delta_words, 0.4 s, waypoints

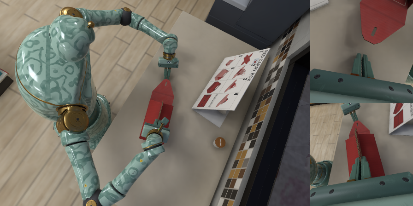R 122 980 242, 17 74 65, 97 -1 -25, 3. L 198 1157 552, 1 74 -67, -100 0 -1, 4. Base. Camera 1180, 11 94 32, 99 -11 0

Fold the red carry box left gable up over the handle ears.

R down 3 tipaway 0 close 3 L left 6 up 2 near 25 open 3 B500500500
